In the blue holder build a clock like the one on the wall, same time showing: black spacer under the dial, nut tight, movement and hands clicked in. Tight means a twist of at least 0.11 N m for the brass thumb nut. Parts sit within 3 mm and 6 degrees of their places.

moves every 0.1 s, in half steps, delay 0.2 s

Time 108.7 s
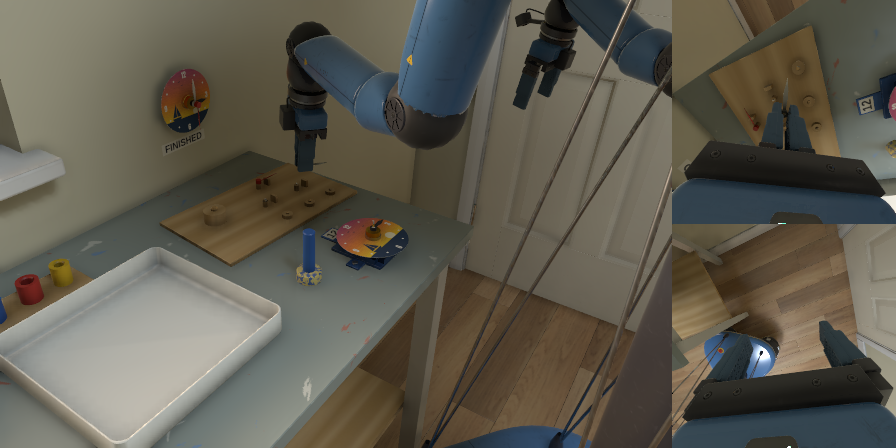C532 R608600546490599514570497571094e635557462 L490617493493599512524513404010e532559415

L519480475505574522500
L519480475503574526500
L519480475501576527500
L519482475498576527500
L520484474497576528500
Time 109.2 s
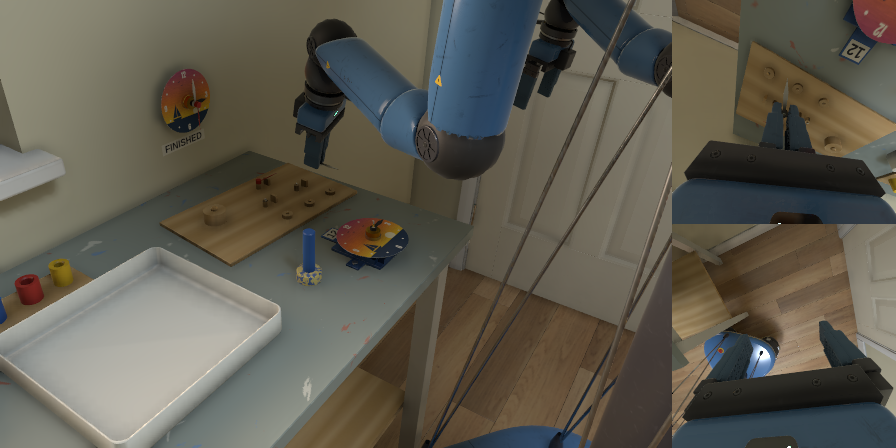C532 R608600546490599514570497571094e635557462 L495611486486596525452516414010e540562401

L519488472494576528500
L519490472491578527500
L521492471488578527500
L522496470487578526500
L522500470486578524500
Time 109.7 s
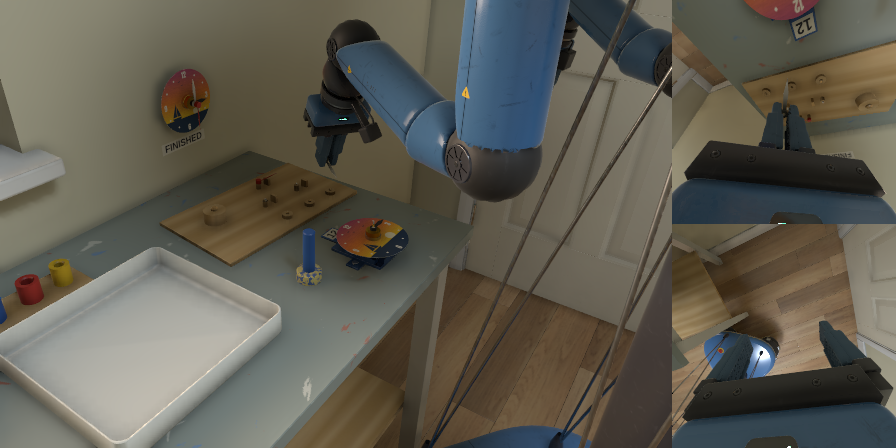C532 R608600546490599514570497571094e635557462 L500607479483593533405494469010e546561389

L522502470485578522500
L522504470480578520500
L522506470478576520500
L522508470479576519500
L522512470480576516500
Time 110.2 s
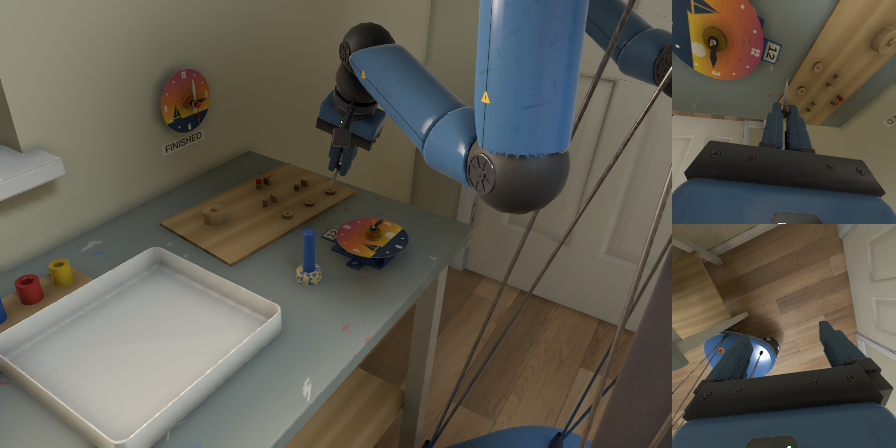C532 R608600546490599514570497571094e635557462 L506607470486594531413473542010e550560381

L521514468477574513500
L519512470477574510500
L519512470478576507500
L522514470479576506500
L522514470480576503500
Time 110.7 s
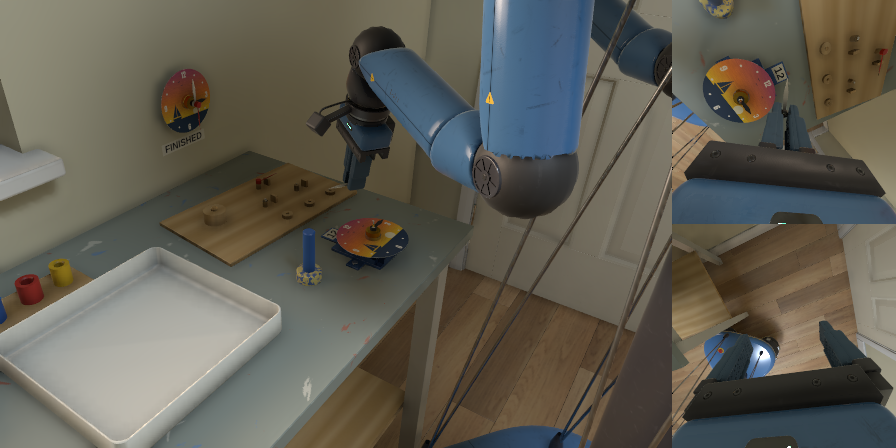C532 R608600546490599514570497571094e635557462 L512610462490598519468479592010e550559378

L521514468483576501500
L519512470484574500500
L519512472486566498500
L515512478488554497500
L510516487492536496500
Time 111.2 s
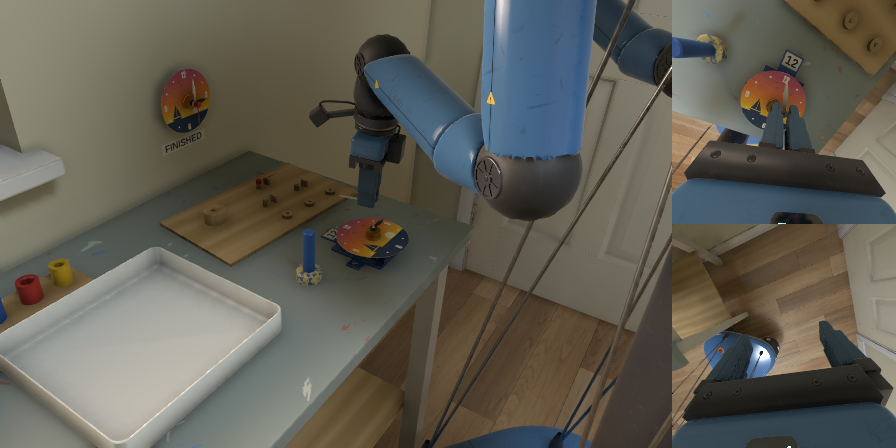C532 R608600546490599514570497571094e635557462 L518613454497600506538496592010e550559376

L503520495496518498500
L500516497
L500506500500502500500
hold
hold
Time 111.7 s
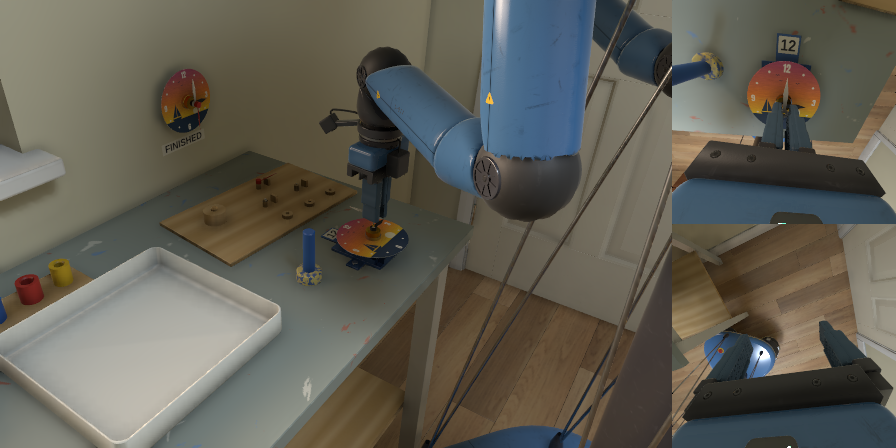C532 R608600546490599514570497571094e635557462 L520618450500600500564500577010e550559376

hold
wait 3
L500504497
L500508497
L499508498
L498508501
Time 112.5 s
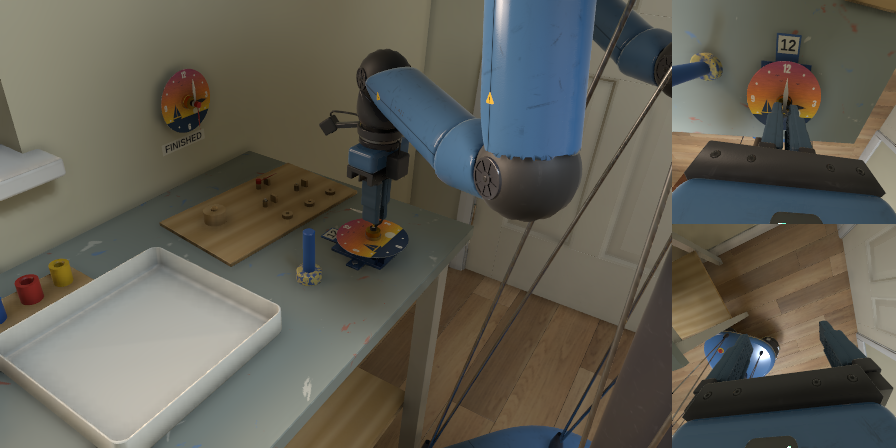C532 R608600546490599514570497571094e635557462 L520619450500600500564500577010e550559376

L498508501
L500506500
L502506499
L502508499
L500506500
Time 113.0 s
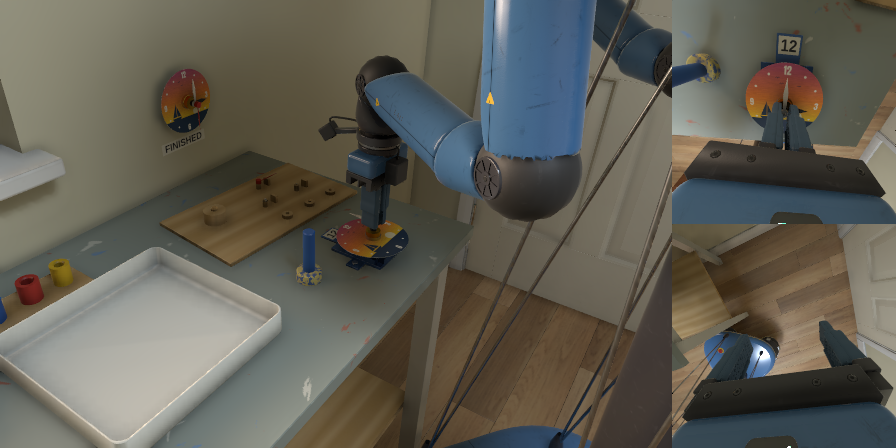C532 R608600546490599514570497571094e635557462 L520621450500600500564500577010e550559376

L500504500
hold
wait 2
L500510500
L500516500
hold
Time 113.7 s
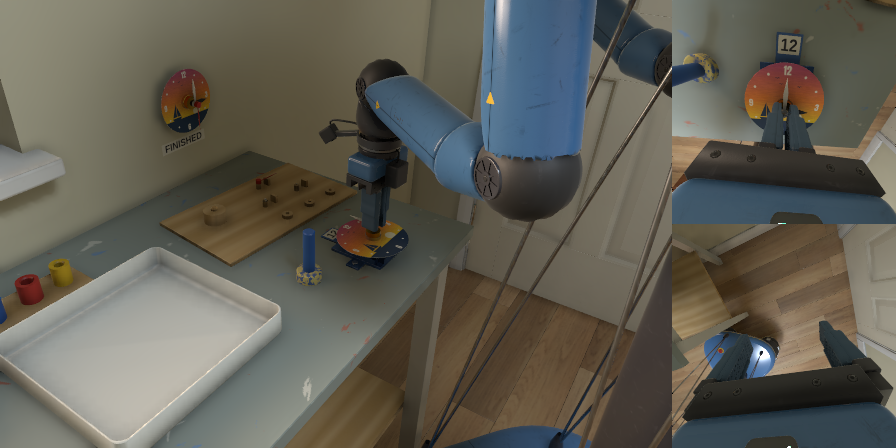C532 R608600546490599514570497571094e635557462 L520622450500600500564500577010e550559376

hold
hold
hold
hold
L502508499
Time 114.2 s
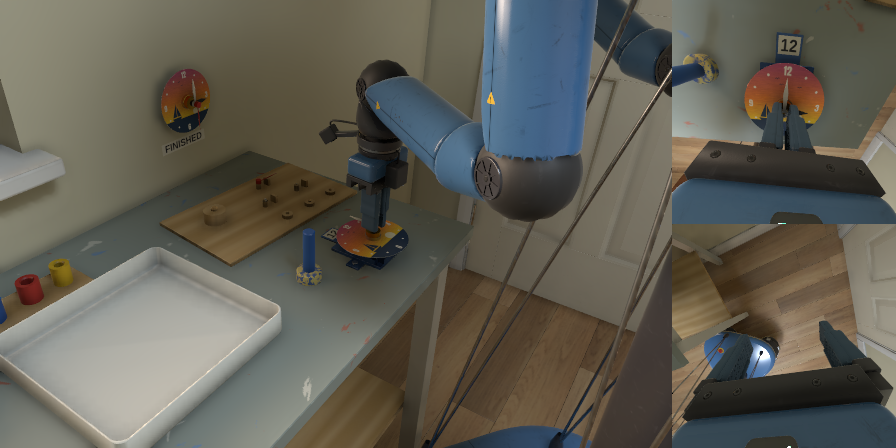C532 R609600546490598514570497571094e635557462 L520622450499600500564500577010e550559376

L502504499
L500500500
L500496500
hold
hold
hold
